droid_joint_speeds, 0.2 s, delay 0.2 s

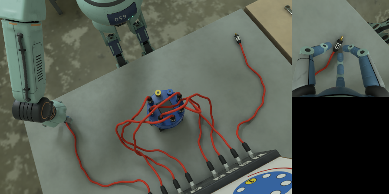R joints 39 54 73 -9 54 -132, 406 -417 39, -21 -9 -97, -15 99 -5, 27, tips 0 -34 146, 13 7 147, -13 8 147. Torso joints 287. Base. Camera 762 -129 784, -34 5 -94, 44 89 -11

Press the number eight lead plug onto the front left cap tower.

[-0.01, 0.08, -0.03, -0.01, -0.05, 0.02, 0.81, 0.000, 0.000, 0.000, 0.000, 0.000, 0.000, 0.000, 0.000, 0.000, 0.000, 0.000, 0.000, 0.00]
